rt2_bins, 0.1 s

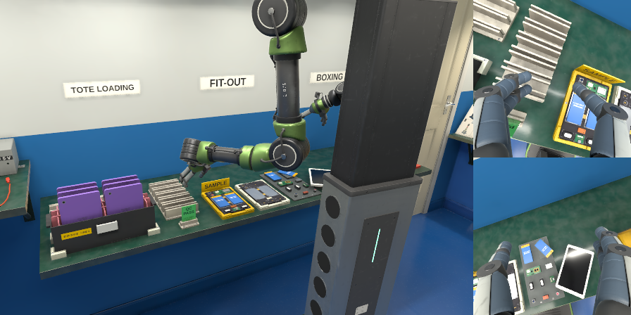R 556 -243 1118, 65 -4 -76, -13 -99 -5, 126, tips 0 -75 146, 12 74 147, -12 74 147. L 433 367 957, 55 11 -83, 35 -93 11, 64, tips 0 41 145, 12 -40 147, -12 -40 147. Base. Camera -756 679 1542, 86 -36 -37, -37 -93 3

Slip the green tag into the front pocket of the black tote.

0 128 128 128 128 128 128 0 128 128 128 128 128 128 128 128 128 128 125 126 129 126 124 125 128 128 128 128 128 128 128 128 128 128 128 128
